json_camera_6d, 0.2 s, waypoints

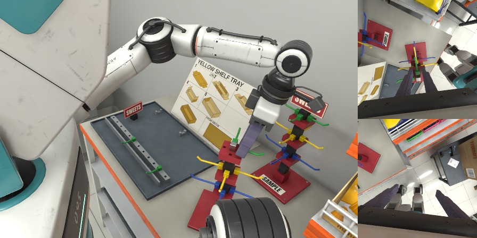R 53 316 400, -4 81 58, -1 58 -81, 128. L 166 73 693, -23 74 63, -39 52 -76, 30. Base. Camera 763, 4 -81 -58
{"right": {"position": [0.053, 0.316, 0.400], "rotation": [0.999, 0.035, 0.016, -0.007, 0.580, -0.815], "gripper": 0.128}, "left": {"position": [0.166, 0.073, 0.693], "rotation": [0.889, 0.424, -0.171, -0.394, 0.518, -0.760], "gripper": 0.030}, "base": [0.000, 0.000, 0.000]}

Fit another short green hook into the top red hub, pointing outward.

{"right": {"position": [0.053, 0.316, 0.400], "rotation": [0.999, 0.035, 0.021, -0.003, 0.579, -0.816], "gripper": 0.128}, "left": {"position": [0.156, 0.051, 0.689], "rotation": [0.888, 0.428, -0.167, -0.394, 0.522, -0.757], "gripper": 0.030}, "base": [0.000, 0.000, 0.000]}
